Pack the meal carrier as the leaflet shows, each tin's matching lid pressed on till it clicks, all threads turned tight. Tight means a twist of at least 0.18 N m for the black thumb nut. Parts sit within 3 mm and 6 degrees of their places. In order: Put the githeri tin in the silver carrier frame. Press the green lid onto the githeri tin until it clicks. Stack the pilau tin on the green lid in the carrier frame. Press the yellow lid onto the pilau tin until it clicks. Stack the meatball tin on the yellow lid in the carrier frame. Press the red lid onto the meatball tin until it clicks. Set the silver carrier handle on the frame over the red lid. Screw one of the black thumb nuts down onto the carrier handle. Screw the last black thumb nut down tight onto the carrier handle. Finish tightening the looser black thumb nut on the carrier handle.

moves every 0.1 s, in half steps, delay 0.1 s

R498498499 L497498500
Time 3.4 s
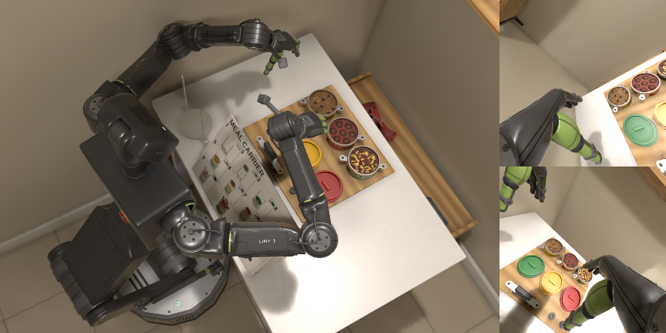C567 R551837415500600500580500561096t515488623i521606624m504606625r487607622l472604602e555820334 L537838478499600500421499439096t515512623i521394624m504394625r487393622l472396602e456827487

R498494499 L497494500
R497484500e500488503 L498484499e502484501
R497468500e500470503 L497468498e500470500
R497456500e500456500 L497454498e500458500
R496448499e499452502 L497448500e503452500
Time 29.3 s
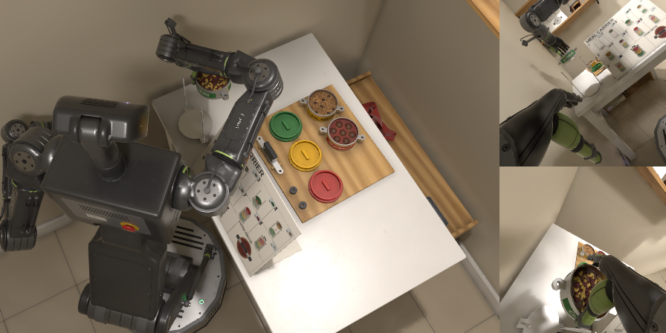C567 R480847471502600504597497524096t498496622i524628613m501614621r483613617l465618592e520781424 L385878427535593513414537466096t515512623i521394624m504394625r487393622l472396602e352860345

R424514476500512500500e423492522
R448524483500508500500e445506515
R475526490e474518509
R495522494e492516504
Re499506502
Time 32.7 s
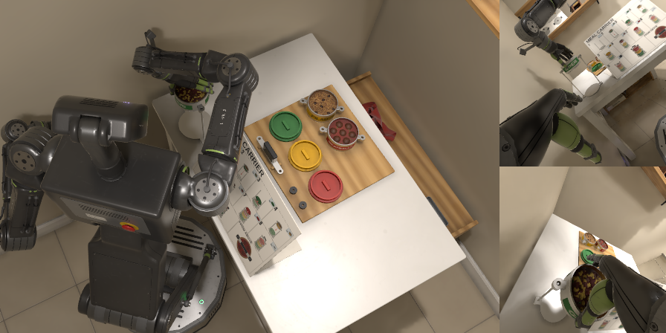C567 R466857466502600505599498516096t498496622i524628613m501614621r482613617l465618592e504784429 L385878428535593513414537466096t515512623i521394624m504394625r487393622l472396602e352860345

R502496497
hold
hold
R502506497
R502520497
R502542497
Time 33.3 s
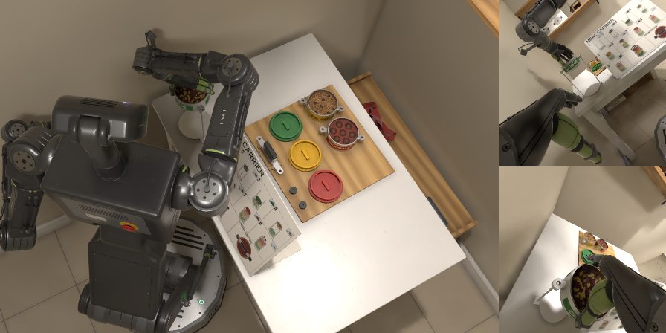C567 R466858466502600505599498516096t498496622i524628613m502614621r483613617l465618592e504785429 L385878427535593513414537466096t515512623i521394624m504394625r487393622l472396602e352860345

R502566497e485540507
R501580498e484546506
R501582498e483550503 Le500504503
R502582497e490566500
R502580497e496574495
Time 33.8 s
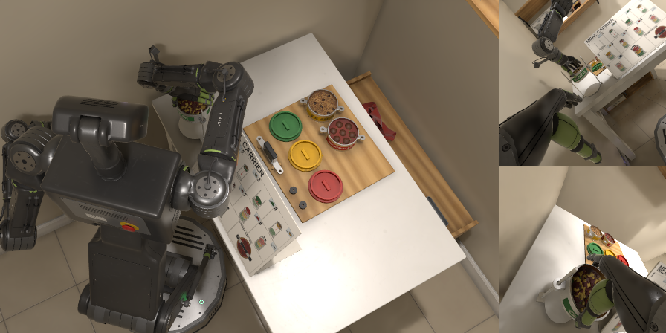C567 R466878466502600504599498516096t498496622i524628613m502614621r483613617l465618592e501795431 L385878428535593513414537466096t515512623i521394624m504394625r487393622l472396602e352861345

R501582498499500502500e494580491
R501578498e492582487
R501570498e492574484
R502556497e493564483
R501538498e496546485
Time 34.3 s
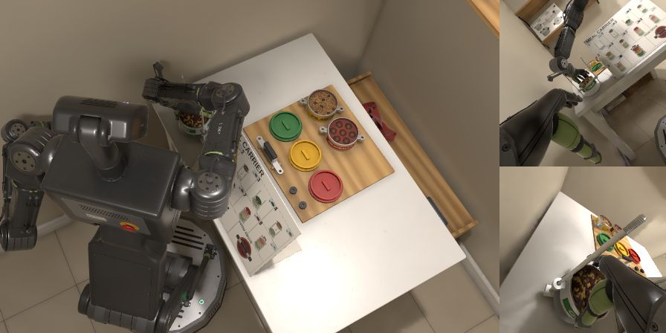C567 R466900466501600504599498516096t498496622i524628613m502614621r483613617l465618592e499816428 L385878428535593513414537466096t515512623i521394624m504394625r487393622l472396602e353860345

R501522498e497530490
R501508498
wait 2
Rt498530501m501484503r502483504
Rt499512502m500494502r501492502
Rt500499500m500501500r500501500l500501499
